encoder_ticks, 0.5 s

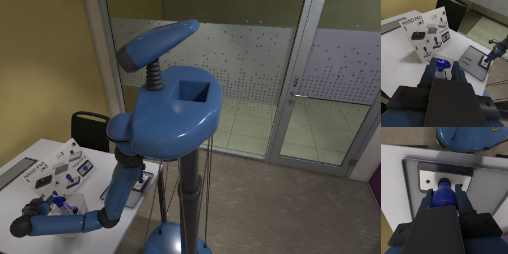R joints 5 -24 109 0 -85 166, 277 -234 80, 0 0 -100, -16 99 0, 46. L joints 29 17 96 70 -106 -72, 543 245 377, 34 -85 -41, -93 -37 0, 36. Torso joints 801. Base. Camera -252 834 1281, 13 -82 -56, -99 -16 0
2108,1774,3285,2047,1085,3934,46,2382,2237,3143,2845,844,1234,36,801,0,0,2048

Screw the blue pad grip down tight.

2108,1773,3287,2047,1086,3924,56,2382,2238,3143,2845,843,1235,36,801,0,0,2048
